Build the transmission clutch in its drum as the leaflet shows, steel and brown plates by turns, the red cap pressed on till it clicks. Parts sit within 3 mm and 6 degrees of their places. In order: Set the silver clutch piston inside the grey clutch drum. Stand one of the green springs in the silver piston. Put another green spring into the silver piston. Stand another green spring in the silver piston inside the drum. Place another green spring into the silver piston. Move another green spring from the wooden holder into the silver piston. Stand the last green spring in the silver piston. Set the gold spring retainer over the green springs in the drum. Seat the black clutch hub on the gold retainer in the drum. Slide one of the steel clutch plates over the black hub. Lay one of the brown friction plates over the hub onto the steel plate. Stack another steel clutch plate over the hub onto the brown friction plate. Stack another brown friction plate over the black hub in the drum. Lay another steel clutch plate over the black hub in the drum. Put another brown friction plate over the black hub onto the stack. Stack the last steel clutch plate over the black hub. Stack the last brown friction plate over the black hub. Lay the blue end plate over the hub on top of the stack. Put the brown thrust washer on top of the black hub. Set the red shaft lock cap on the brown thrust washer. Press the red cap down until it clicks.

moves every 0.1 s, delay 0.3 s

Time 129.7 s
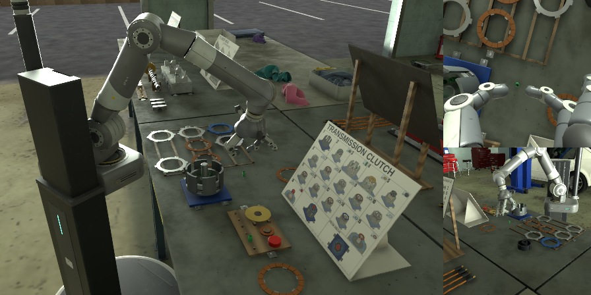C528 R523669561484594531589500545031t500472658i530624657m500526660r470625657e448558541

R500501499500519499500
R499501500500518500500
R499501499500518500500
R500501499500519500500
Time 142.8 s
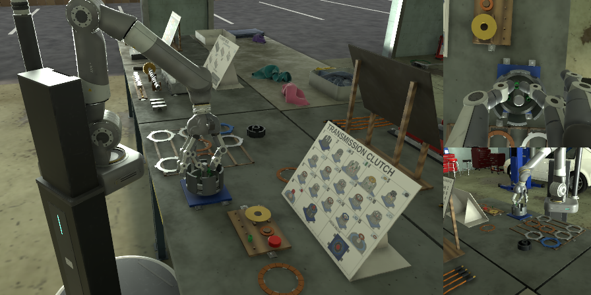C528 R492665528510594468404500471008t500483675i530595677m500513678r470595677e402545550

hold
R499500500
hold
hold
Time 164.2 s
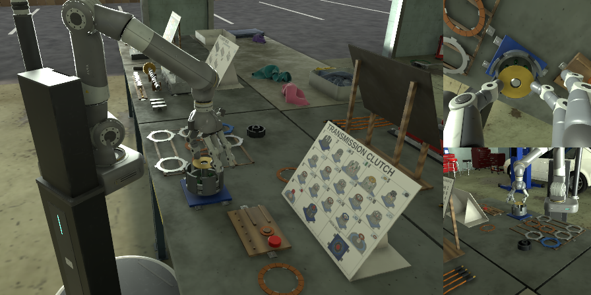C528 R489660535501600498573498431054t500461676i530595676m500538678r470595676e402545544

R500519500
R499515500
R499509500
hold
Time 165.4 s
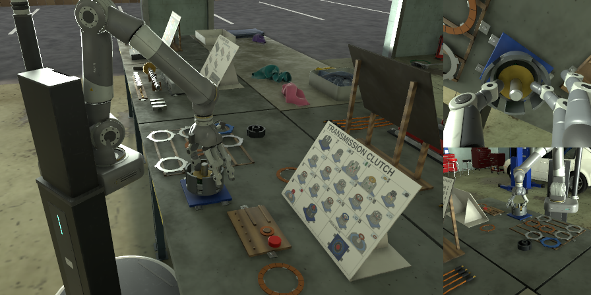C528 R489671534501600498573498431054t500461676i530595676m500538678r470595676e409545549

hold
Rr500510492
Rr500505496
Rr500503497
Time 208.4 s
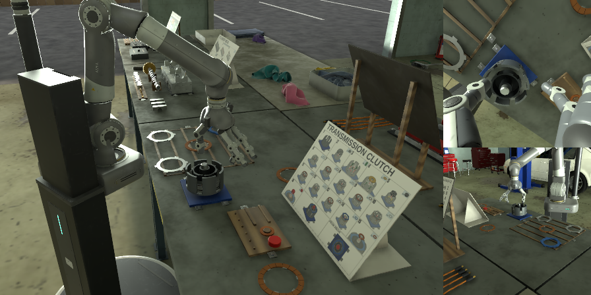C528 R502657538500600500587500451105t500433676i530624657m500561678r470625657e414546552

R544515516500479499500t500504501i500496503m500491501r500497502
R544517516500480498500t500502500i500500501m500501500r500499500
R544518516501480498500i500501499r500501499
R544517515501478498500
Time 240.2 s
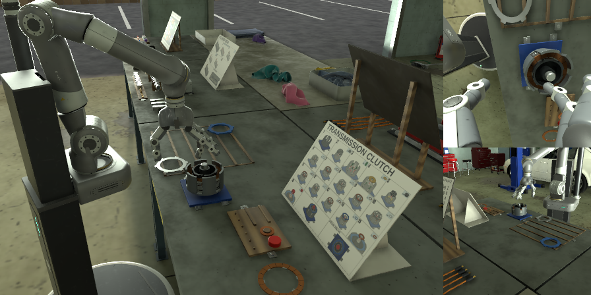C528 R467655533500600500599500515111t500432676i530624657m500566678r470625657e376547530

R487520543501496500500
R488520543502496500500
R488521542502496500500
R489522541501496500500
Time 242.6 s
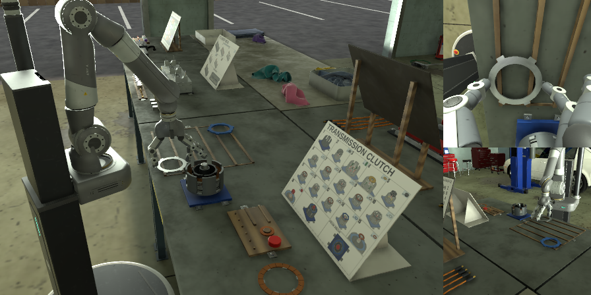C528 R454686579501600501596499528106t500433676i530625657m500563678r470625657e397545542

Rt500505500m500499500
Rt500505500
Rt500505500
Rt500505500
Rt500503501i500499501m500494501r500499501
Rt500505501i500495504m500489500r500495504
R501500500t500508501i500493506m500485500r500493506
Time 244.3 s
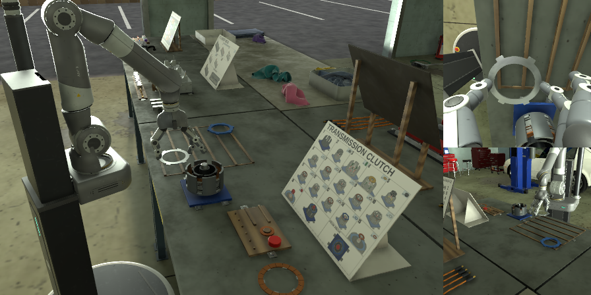C528 R459673573502600501596498528099t500437676i530606670m500558678r470606671e387545536

R531479464
R533485462i500498501r500498501
R533493462
R531501463
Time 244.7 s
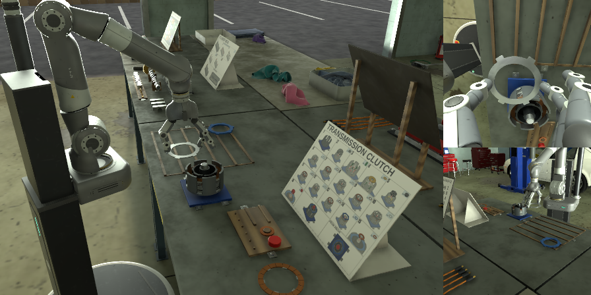C528 R471659559502600502596498528099t500437676i530596675m500558678r470597675e385545534

R526508470499500500500
R518513479
R509516488
R504516496
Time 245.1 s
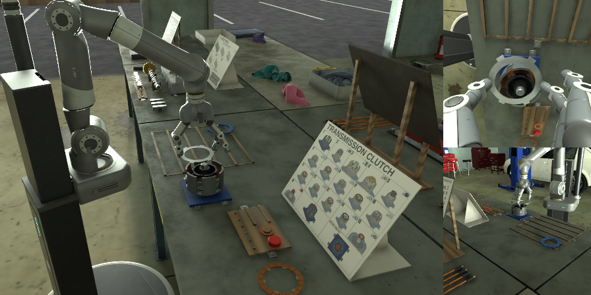C528 R485655542501600502596498528100t500436676i530595676m500559678r470596676e394545536

R501510499
hold
hold
hold
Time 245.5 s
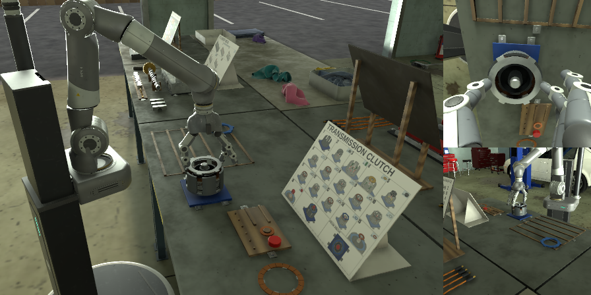C528 R490662535501600501596499528101t500435676i530595676m500559678r470595676e403545538

hold
R500500500500500501500
hold
R500501500500500501500
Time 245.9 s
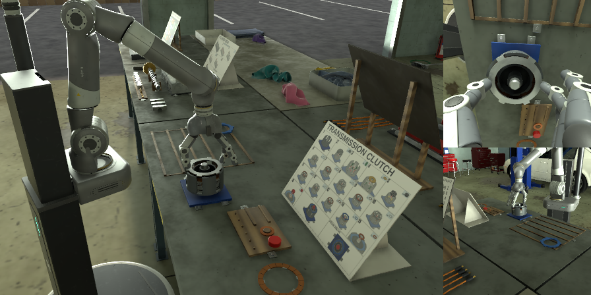C528 R490663535502600501596498528101t500435676i530595676m500559678r470595676e403545538

R500502500
R500504500
R500505500
R500506500
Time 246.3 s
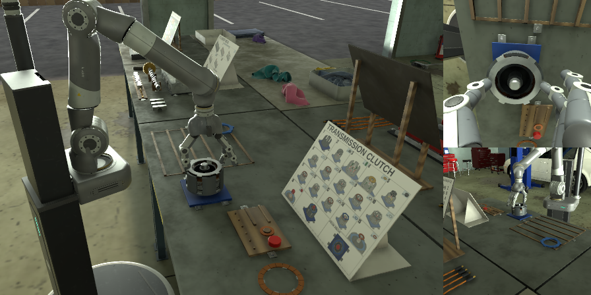C528 R490663535500600501596500528101t500435676i530595676m500559678r470595676e403546539

R500505500
R500503500
hold
hold
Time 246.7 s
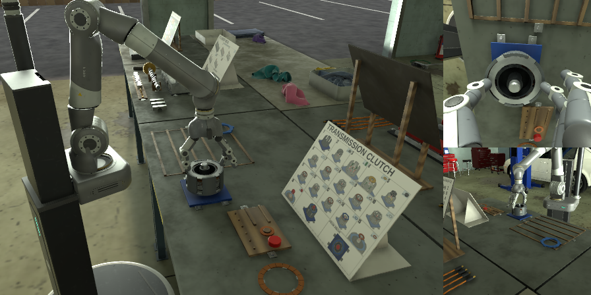C528 R490666535500600501596500528101t500435676i530595676m500559678r470595676e405546539

R500500500t500511500m500487500
Rt500507500i500508496m500492500r500507496
Rt500499500i500517491m500503500r500520488
Rt500494500i500522487m500510500r500521487
Rt500493500i500519487m500511500r500518487
Rt500493500i500513490r500513490
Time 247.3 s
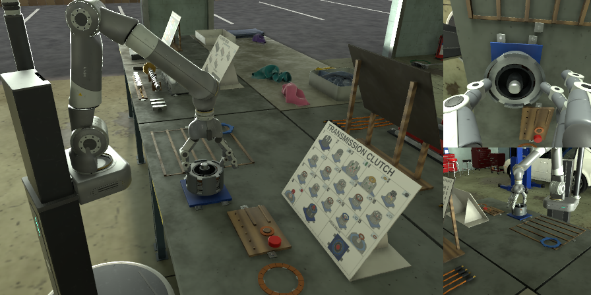C528 R490666535500600501596500528101t500435676i530599674m500559678r470599674e406546539

Rt500497499i500508493m500503499
hold
hold
Ri500503497
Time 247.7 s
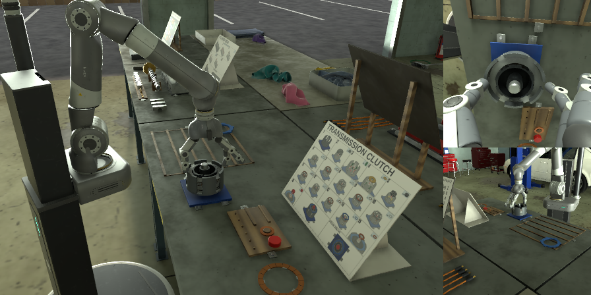C528 R490666535500600501596500528119t500428676i530622659m500569679r470623658e406546539

Ri500504496
R500498500t500506500i500503497m500495500
R501489497m500494500
R504481492m500494500
R511483479500501500500m500494500
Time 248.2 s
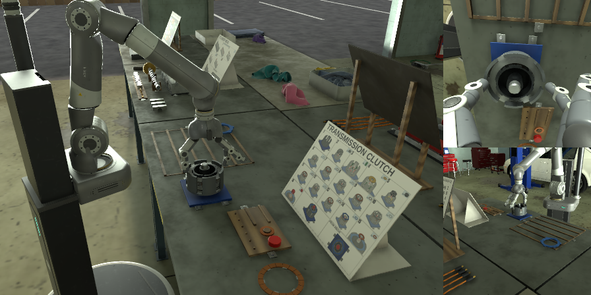C528 R490666535500600501596500528118t500429675i530622660m500570678r470625657e406546539

R518492467500502500500
R523502459500502501500t500502500
R524508456500502500500t500503500
R524510455t500501500m500499500
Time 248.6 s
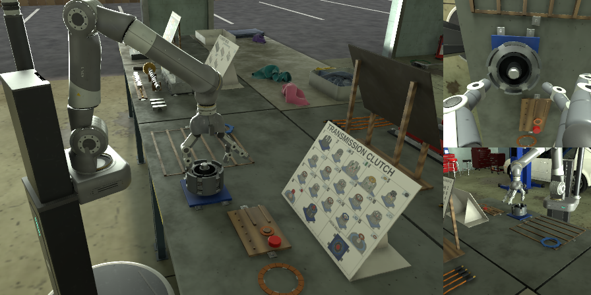C528 R493660529501600501596499527105t500434675i530621661m500562678r470625657e405546539

R523510456499502499500t500503501i500503497m500494501r500499501
R523511456499503499500i500504496m500499500r500499500
R524511456t500502500i500503497m500501500
R524510455500502499500i500503497r500502498
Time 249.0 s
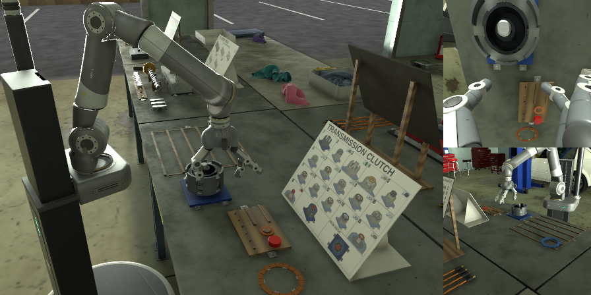C528 R503663509500600501597500525102t500435675i530621661m500560678r470625657e419549539

R523510455
R523510456499502499500i500503497
R524510456499502499500i500506494
R524510456499502499500
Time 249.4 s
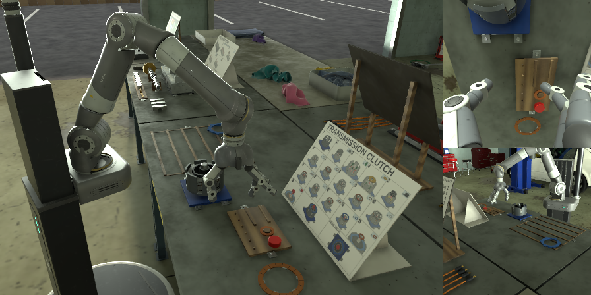C528 R513668488500600501598500522099t500437676i530619662m500560678r470621660e435555535

R524510456500502499500
R524510456500502498500
R524510456499502498500
R524510456499502499500
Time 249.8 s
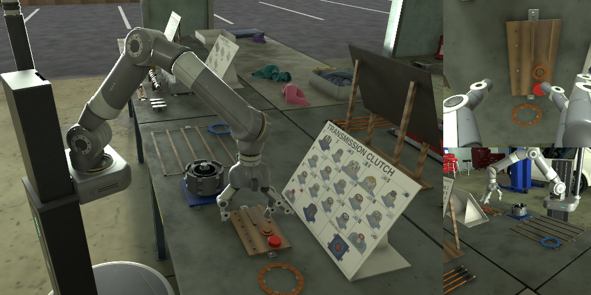C528 R523672468500600501598500519099t500438676i530619662m500560678r470623658e450565526

R524510456i500503497
R524511455500502499500
R523511458i500503497
R518512467499501498500i500503497
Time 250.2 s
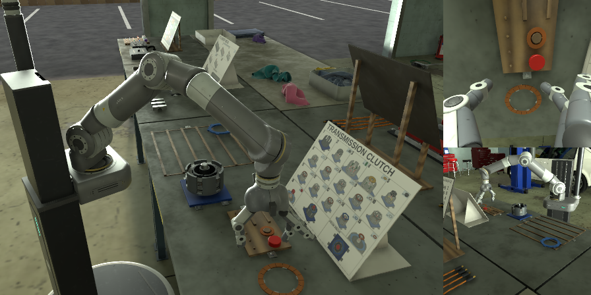C528 R533677448500600501599500516099t500438676i530619662m500560678r470623658e461579513

R513511478499501498500
R507506490i500505496
hold
Ri500506495
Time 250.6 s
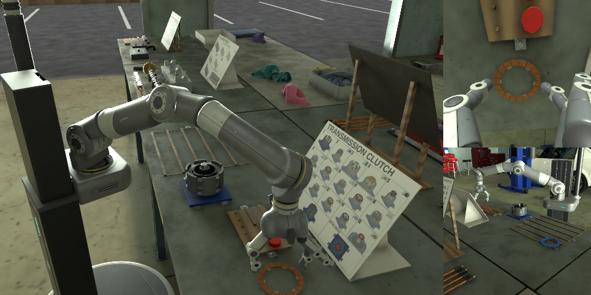C528 R542682431501600501599499514099t500438676i530616664m500560678r470623658e468598498

Ri500505496
R500500500i500505496
hold
R500500500
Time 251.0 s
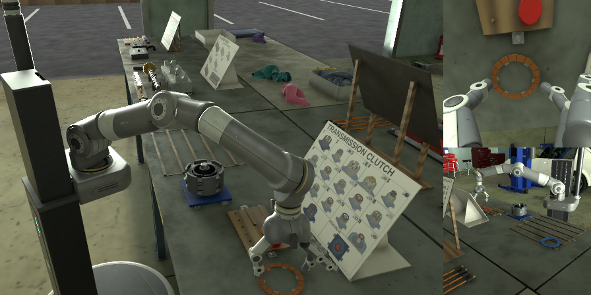C528 R543683430502600500599498514099t500438676i530620661m500560678r470623658e469602495

R500506501i500502498
R500512501
R500512501
R500508501
R500504501
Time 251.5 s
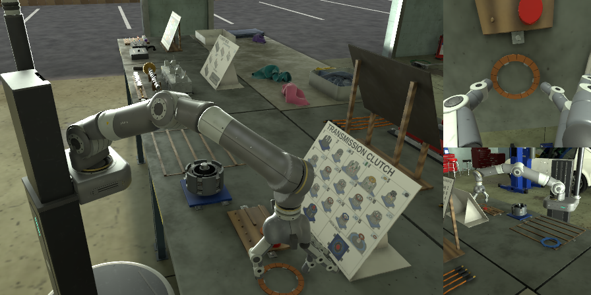C528 R543684430502600500599498514099t500438676i530623659m500560678r470623658e469602495

hold
hold
Rt500505500i500502498m500495500r500501499
hold
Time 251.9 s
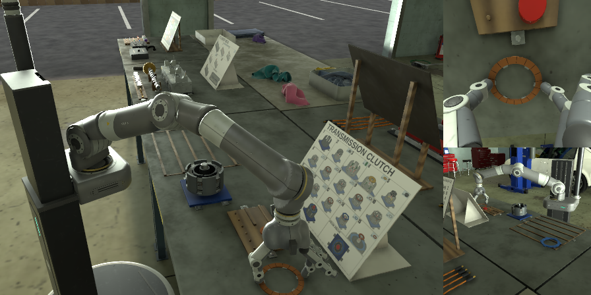C528 R543688430502600500599498514099t500437676i530623659m500560678r470623658e470602495

R500501500m500495500
Rt500504500m500495500r500502498
Rm500495500
Rt500504500
Rm500499500
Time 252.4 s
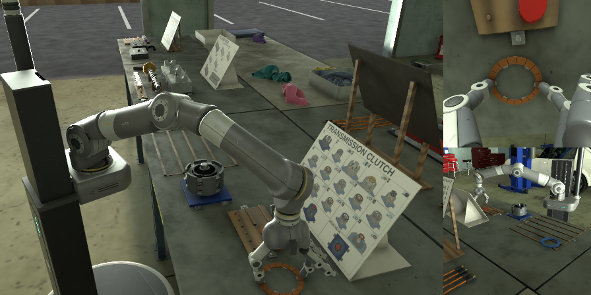C528 R543688430501600500599499514091t500440675i530622659m500555678r470622659e470603495

Rt500504500
Rt500502501m500497500
Rt500505501i500500499m500492500r500501499
Rt500508500i500496503m500487499r500496503
Ri500493506m500486499r500493506
R499498501i500494505r500492506
R497492504t500508500i500495503r500495504
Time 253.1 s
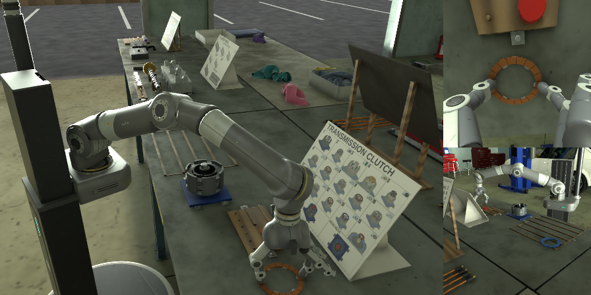C528 R543688430502600500599498514087t500443676i530620661m500553678r470621661e470603495

R493485512i500496503r500496503
R487481524500499500500i500498501r500495503
R481480535r500497502
R478481542500499500500
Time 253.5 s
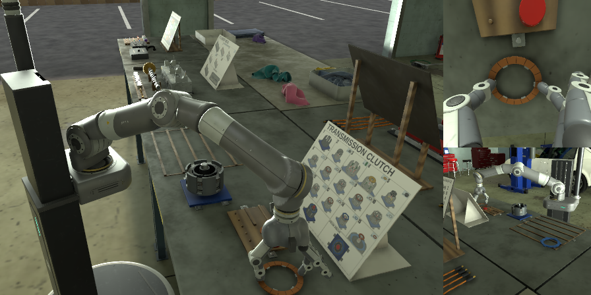C528 R542686431502600500599498514087t500443676i530609670m500553678r470611668e469601496

R476482544500498500500i500496502r500497502
R476482544500498501500i500494503r500498501
R476483543500498501500i500494503
R477483544501498501500i500494503r500499501
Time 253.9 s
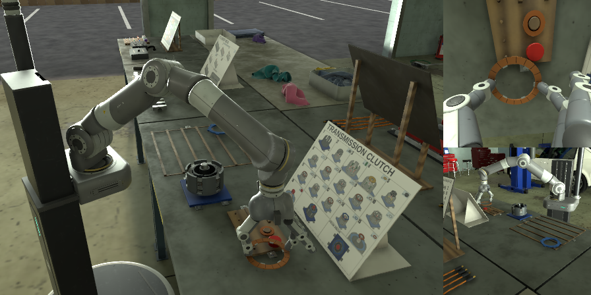C528 R534678448503600500599497516087t500443676i530608670m500553678r470608670e463583509

R477482544501498502500i500494503r500497502e474474527
R477482544500498502500i500494503r500498501e472476526
R476483544500498501500r500502499e468477522
R476483543501498501500i500497501r500501499
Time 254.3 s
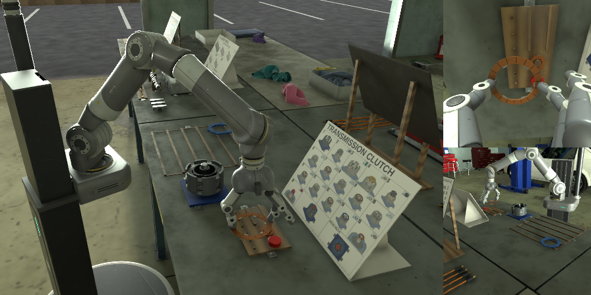C528 R524670467503600500598497519087t500443676i530600674m500553678r470606672e451566522

R477483543501498501500
R477484544
R476485545500499501500r500497501
R476486545500498501500
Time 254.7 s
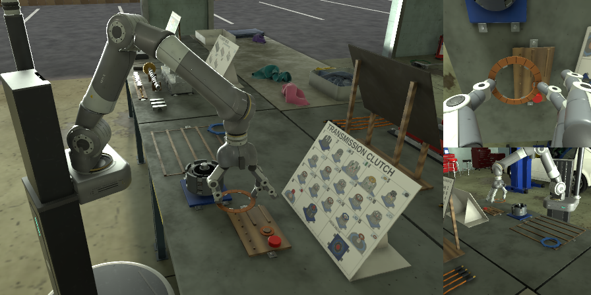C528 R514663487503600500598497522087t500443676i530595676m500553678r470605672e436556533

R476488545501498501500r500496502
R476491545501498502500r500495502
R476494545500497502500
R476498546r500496502
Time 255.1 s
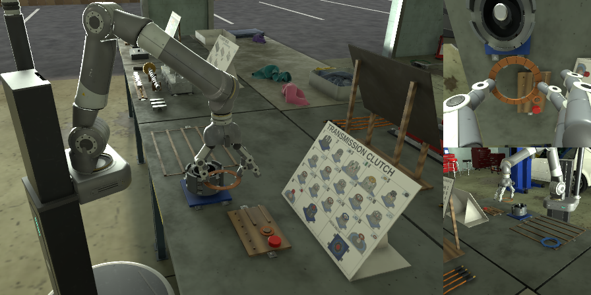C528 R504657508503600500597497524088t500442676i530594676m500553678r470601673e419548538

R479504540501498501500
R485511530
R491516518
R495517510500499500500
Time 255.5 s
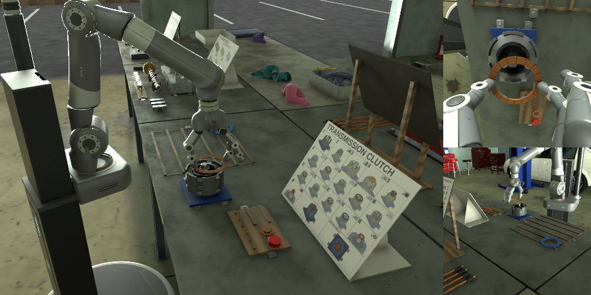C528 R493655528502600500596498527089t500442676i530594676m500554678r470596676e404545538

R498513504
hold
hold
hold
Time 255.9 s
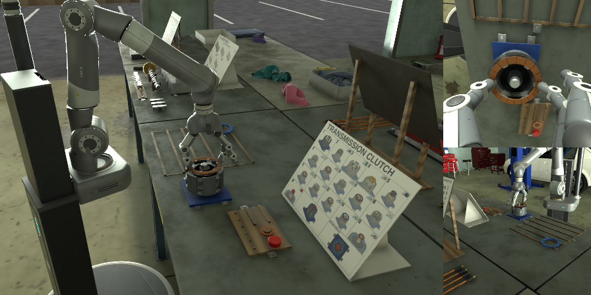C528 R490662535502600500596498529089t500441676i530594676m500554678r470595676e402545538

R500500500
hold
hold
R500500499500500501500
R500500499500500502500
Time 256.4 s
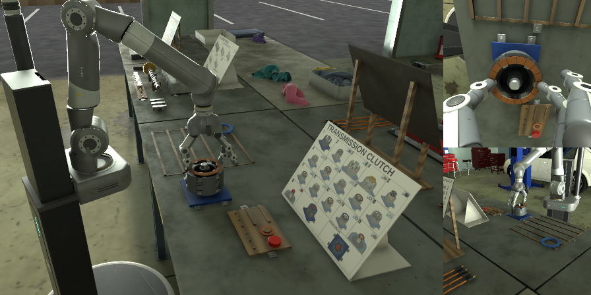C528 R490663535502600501596498529089t500441676i530594676m500554678r470595676e402545538

R500500500500500502500
hold
R500501500
R500502500
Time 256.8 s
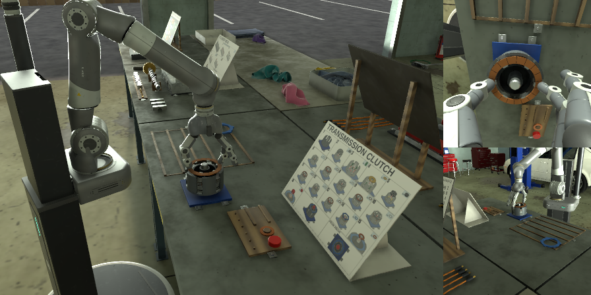C528 R490663535500600501596500529089t500441676i530594676m500554678r470595676e403545539

R500504500
R500505500
R500505500
R500504500
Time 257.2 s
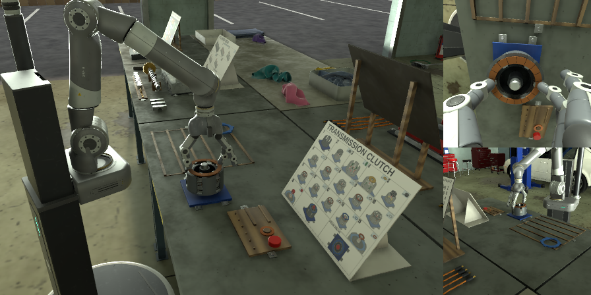C528 R490664535499600501596500529089t500441676i530594676m500554678r470595676e404546539

R500503500
hold
hold
hold
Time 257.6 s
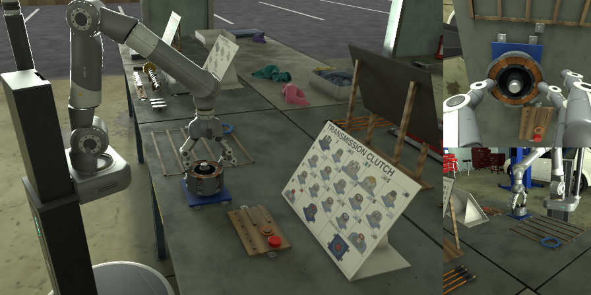C528 R490666535499600501596500529089t500441676i530594676m500554678r470595676e406546539

Rt500508500i500503499m500489500r500502499
Rt500502500i500514493m500498500r500514492
Rt500494500i500521487m500508500r500523486
Rt500491500i500523485m500511500r500518489
Ri500517487m500511500r500515488
Ri500510492r500509492
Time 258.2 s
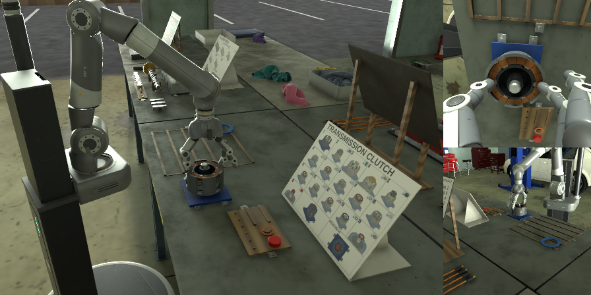C528 R490666535499600501596500529090t500441676i530603672m500554678r470604672e406546539

Rr500507494
Ri500505496
Ri500503497
hold
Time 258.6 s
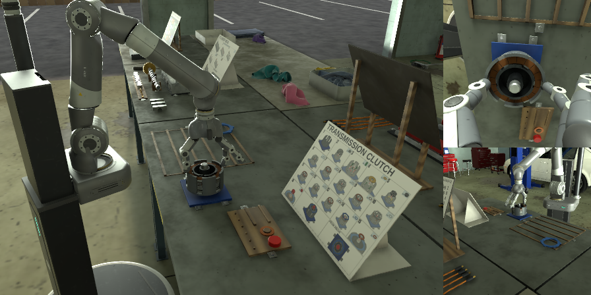C528 R490666535499600501596500529109t500433676i530622660m500565678r470622658e406546539

hold
R500491507
R501482516
R502484531
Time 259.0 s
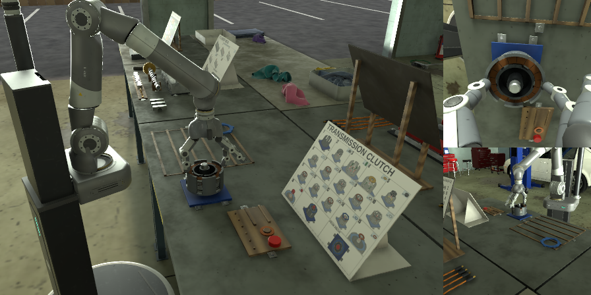C528 R490666535499600501596500529109t500433676i530625657m500565678r470625656e406546539

R503492544
R504499549500500500500
R504501550
R504503551
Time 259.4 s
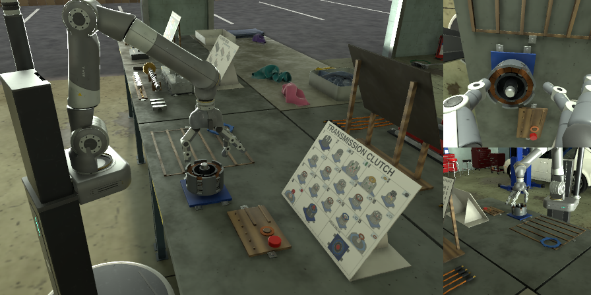C528 R491660545500600501596500529109t500433676i530625657m500565678r470625657e403545540

R504505551
R504506550
R504507549501500499500
R503508549
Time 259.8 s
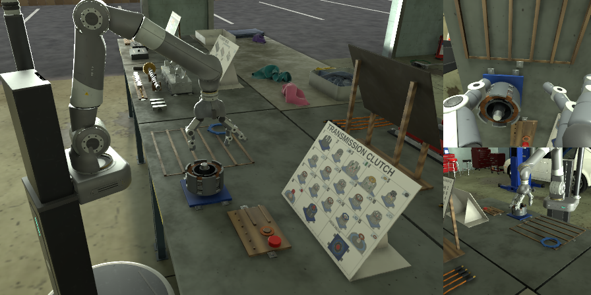C528 R493661568499600500596500529109t500433676i530625657m500565678r470625657e408546544

R503508550
R504508550
R504509549
R504510549
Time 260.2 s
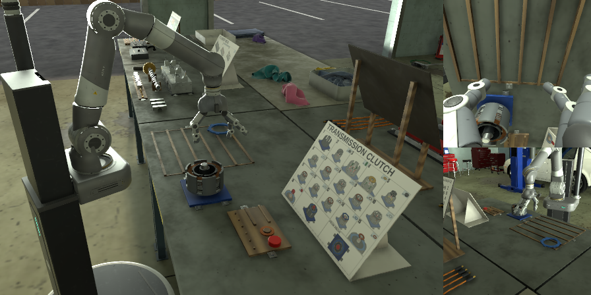C528 R495664590500600500596500529109t500433676i530625657m500565678r470625657e415548552

R503509549
R503509549501499499500
R504509549
R504509549
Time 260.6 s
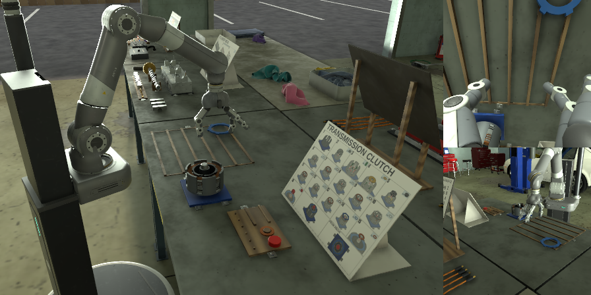C528 R498669612500600500596500529109t500433676i530625657m500565678r470625657e424553562

R504509549
R504510549
R504510549501500499500
R504509549
